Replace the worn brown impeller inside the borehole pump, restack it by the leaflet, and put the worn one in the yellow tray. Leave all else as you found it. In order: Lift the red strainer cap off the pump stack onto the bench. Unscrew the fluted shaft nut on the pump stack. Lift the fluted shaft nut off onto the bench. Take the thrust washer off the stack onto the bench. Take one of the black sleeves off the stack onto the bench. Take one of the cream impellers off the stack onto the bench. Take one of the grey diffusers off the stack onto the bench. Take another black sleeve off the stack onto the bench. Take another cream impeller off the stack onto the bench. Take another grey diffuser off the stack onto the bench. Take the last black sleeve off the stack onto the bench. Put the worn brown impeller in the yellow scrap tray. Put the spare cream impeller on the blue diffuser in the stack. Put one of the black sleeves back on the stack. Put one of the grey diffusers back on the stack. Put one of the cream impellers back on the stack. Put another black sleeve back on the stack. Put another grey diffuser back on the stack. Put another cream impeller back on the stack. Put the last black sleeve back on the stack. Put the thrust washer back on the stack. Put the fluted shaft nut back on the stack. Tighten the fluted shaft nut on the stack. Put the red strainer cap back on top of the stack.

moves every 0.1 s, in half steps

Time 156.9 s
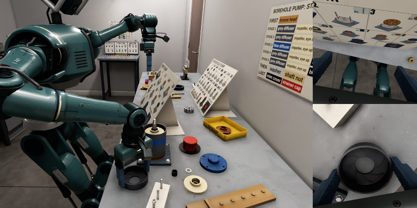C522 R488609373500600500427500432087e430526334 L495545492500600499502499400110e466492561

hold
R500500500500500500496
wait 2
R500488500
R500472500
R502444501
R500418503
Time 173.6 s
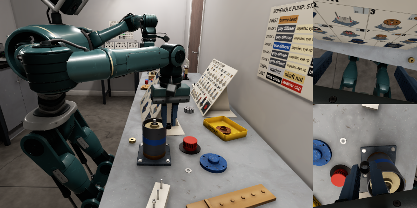C522 R513568391501600500402501480018e453518345 L495545492500600499502499400110e466491561

R455452569500474503500
R455470569499474502500
R457492563500476500500
R473516540502484501500
R489530517502494501500
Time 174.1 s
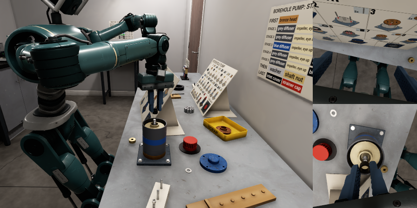C522 R503566406500600500408500461018e456516348 L495545492500600499502499400110e466491561

R498524506
hold
hold
hold
R500508497
R500518497
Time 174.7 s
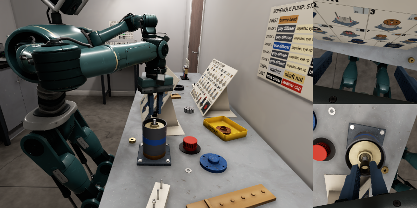C522 R503568406500600500408500461018e456517348 L495545492500600499502499400110e466491561

R500538500
R500552500
R500540500
R500518500
R500506500
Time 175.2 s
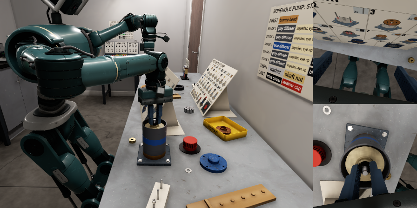C522 R503578406500600500408500461018e456521347 L495545492500600499502499400110e466491561

hold
hold
R500500500500500500510
hold
hold
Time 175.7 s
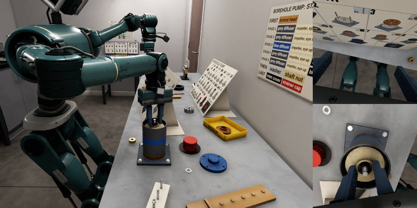C522 R503578406500600500408500461028e456521347 L495545492500600499502499400110e466491561

hold
R500496500
R500478500e499482502
R501454498e498478499
R516434490500500500503e500478500
